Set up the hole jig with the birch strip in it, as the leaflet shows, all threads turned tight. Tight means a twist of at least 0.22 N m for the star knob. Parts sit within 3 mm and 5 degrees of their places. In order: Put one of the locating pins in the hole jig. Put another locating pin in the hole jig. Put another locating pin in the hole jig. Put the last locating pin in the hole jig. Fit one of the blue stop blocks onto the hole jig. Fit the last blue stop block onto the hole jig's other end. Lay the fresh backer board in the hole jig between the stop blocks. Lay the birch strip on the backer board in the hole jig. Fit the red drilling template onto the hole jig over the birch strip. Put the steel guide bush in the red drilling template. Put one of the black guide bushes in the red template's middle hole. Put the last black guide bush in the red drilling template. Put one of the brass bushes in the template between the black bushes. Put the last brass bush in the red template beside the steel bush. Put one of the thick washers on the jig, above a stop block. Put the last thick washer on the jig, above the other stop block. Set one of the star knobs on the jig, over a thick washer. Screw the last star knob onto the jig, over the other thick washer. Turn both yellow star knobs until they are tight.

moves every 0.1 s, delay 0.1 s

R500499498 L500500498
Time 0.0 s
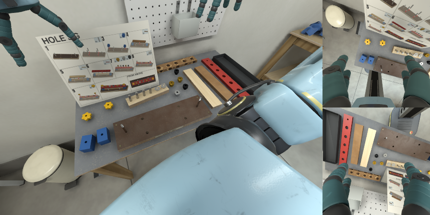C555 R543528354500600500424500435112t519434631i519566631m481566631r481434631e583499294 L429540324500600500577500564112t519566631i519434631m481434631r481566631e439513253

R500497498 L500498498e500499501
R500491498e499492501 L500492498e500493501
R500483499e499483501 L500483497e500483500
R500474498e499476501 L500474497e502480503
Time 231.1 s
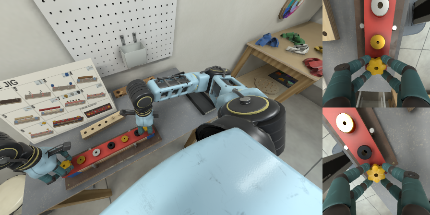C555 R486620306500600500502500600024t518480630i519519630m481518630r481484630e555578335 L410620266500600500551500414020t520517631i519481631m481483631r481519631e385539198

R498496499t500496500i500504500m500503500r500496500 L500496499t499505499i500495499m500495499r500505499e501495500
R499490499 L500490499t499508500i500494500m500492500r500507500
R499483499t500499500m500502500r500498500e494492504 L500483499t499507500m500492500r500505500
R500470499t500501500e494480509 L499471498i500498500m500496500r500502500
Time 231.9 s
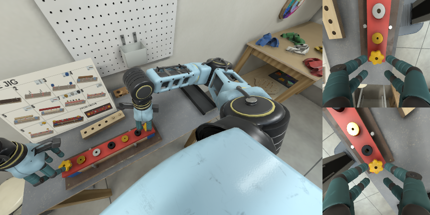C555 R486608306499600501503499600032t518477630i519524631m481524631r481477631e554570338 L410608265499600500550501413036t519527631i519474631m481474631r481526631e387534194

R529465522t500498500i500501500 L474466476
R526474520t500499501 L476474478
R521482516r500499501 L481482483
R513489510 L488489489499500500500
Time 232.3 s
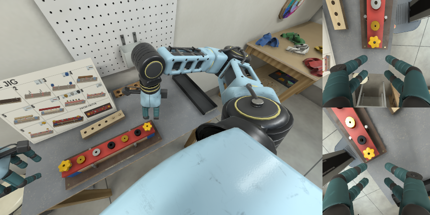C555 R494596313499600500503500600035t518474630i519525631m481525631r481475631e564561338 L402596259500600501550501413035t519526631i519474631m481474631r481526631e388534184

hold
hold
hold
hold
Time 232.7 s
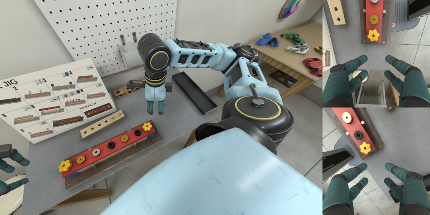C555 R497593315499600500502500600035t518474631i519525631m481525631r481474631e568559337 L399594256500600500550500413035t519526631i519474631m481474631r481526631e389535180

hold
hold
hold
L501500500
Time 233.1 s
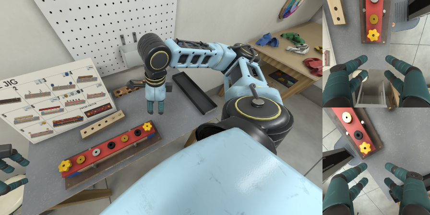C555 R497593315499600500503500600035t518474631i519525631m481525631r481474631e568559337 L399594256500600500550500413035t519526631i519474631m481474631r481526631e389535181

hold
hold
hold
hold
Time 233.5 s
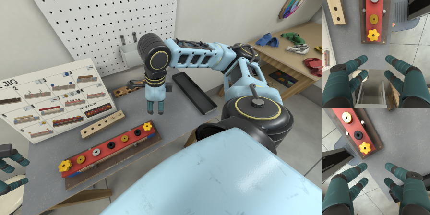C555 R497593315499600500503500600035t518474631i519525631m481525631r481474631e568559337 L399594256500600500550500413035t519526631i519474631m481474631r481526631e389535181

done
